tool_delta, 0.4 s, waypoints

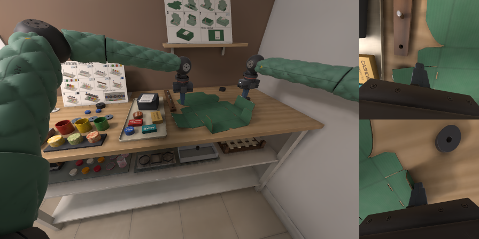R 417 331 723, 0 100 0, 99 0 15, 0. L 17 331 666, 0 100 0, 99 0 14, 0. Base. Camera 1237, 0 57 82, 100 0 0

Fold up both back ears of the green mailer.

R512521487500500498500 L501500501500500500500 B500500500
